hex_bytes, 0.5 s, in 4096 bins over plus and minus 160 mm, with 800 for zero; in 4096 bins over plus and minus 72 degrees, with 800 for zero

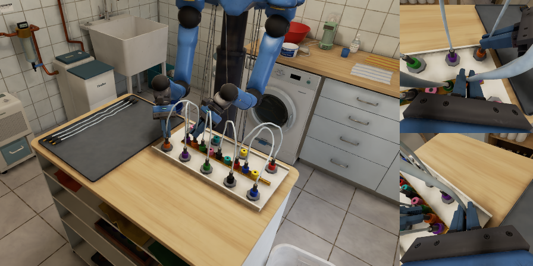R -101 732 961, 16 70 -69, -97 1 -22, 9. L 14 731 980, -61 71 -36, -51 0 86, 10. Base. Camera 820, 3 60 80, 100 -5 0

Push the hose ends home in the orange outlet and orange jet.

7FE7FD7FC7FD7FE7FEC728028047FC803803803C63800800800
